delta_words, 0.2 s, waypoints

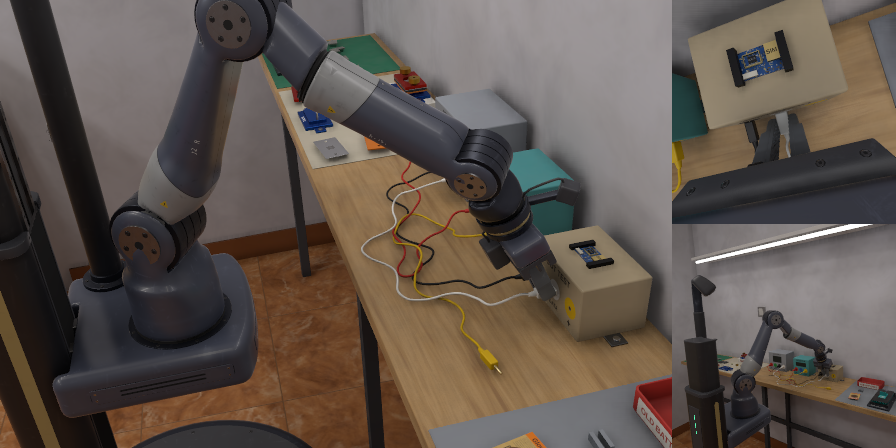R 232 622 842, 41 91 9, 21 0 -98, 15. Base. Camera 674, -4 51 86, 100 8 0

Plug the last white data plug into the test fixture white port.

R right 7 away 2 tipright 1 close 15 B500500500
